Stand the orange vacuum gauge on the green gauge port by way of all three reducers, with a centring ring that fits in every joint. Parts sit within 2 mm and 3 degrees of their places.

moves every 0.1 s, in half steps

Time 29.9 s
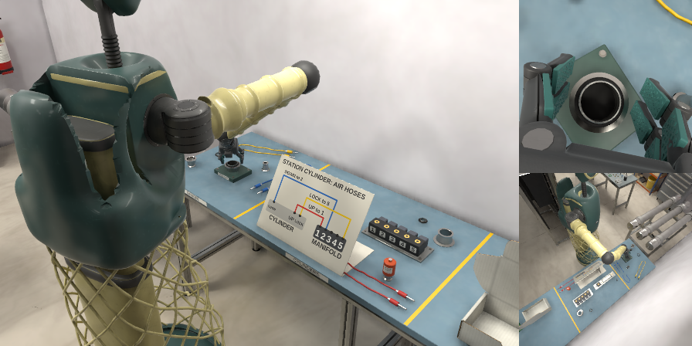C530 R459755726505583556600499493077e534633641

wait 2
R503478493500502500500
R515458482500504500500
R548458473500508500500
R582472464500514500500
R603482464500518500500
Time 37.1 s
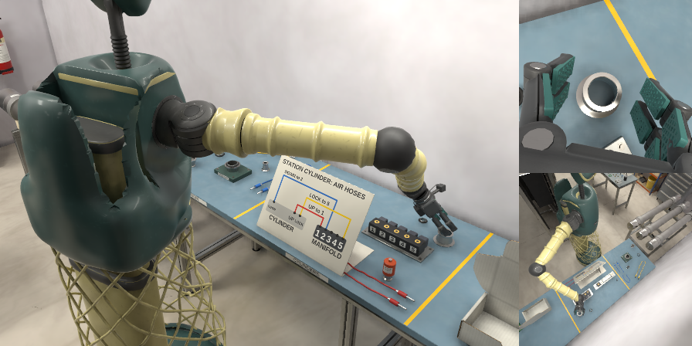C530 R660754589564577502503500400077e571632508

R506516496500500500494
R515532495500500500489
R513532499
R506522500500500500493
R499514497
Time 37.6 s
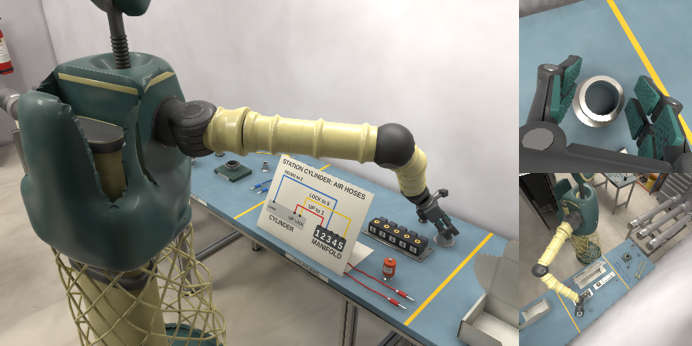C530 R663760589564577502503500400060e573632514

R497512497
hold
hold
hold
R494500498500500500483
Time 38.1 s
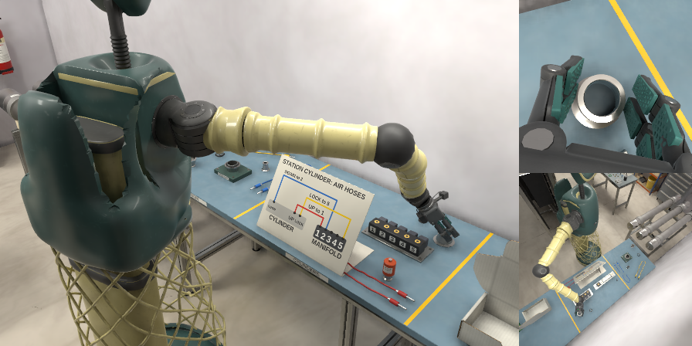C530 R663762588564577502503500400060e573633515

hold
hold
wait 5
R496500500
R496498500
hold
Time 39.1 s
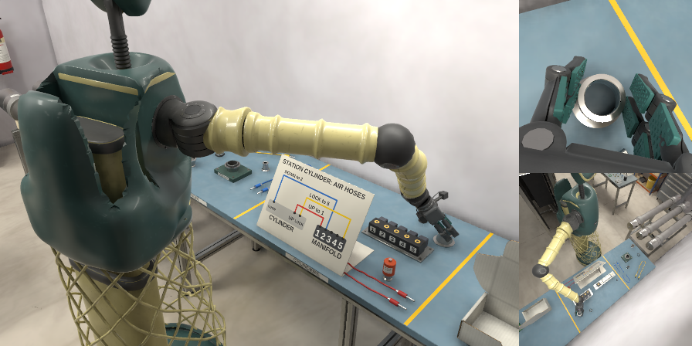C530 R663761588564577502503500400054e573633515

hold
R489478507
R481456516500496500500
R458450540500490500500
R437454562500486500500
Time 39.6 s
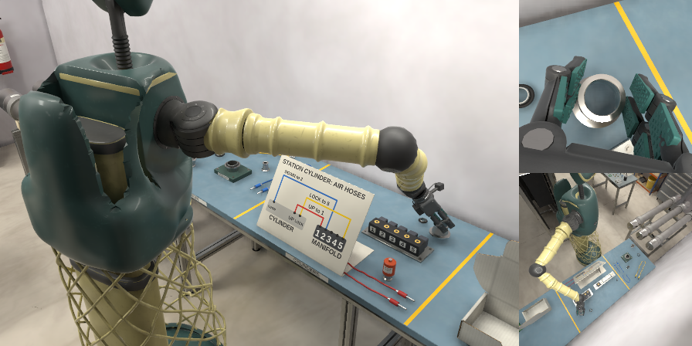C530 R658753594564577506508501400054e572631510

R423460580498482499500
R422466584498480499500
R420468583500482500500
R420466583500482500500
R420468583500480500500
